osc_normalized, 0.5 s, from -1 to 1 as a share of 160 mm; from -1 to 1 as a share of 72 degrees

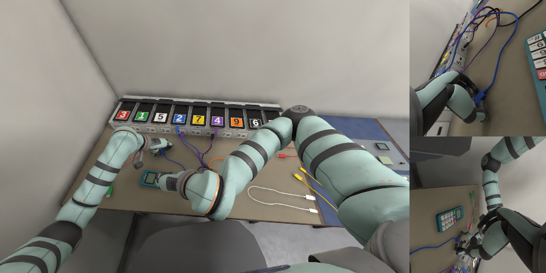R 327 50 895, 65 -2 -76, 3 100 0, 13, tips 14 22 90, 15 58 91, 5 36 63. L 490 108 760, 10 4 -99, -43 90 0, 13, tips 14 -22 91, 14 -57 91, 5 -36 62. Base. Head -9 46. Camera 153 -12 1329, 57 -10 -82, -15 -99 2

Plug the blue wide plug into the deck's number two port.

[0.000, 0.000, 0.000, 0.000, 0.000, 0.000, 0.55, -0.005, -0.022, 0.002, -0.005, 0.024, -0.003, 0.000, 0.000, 0.000, 0.000, 0.000, -0.011, 0.000, 0.000, 0.000, 0.85, -0.001, -0.032, -0.002, 0.004, 0.026, 0.001, 0.000, 0.000, 0.000, 0.000, 0.000, 0.000, 0.000, 0.000]
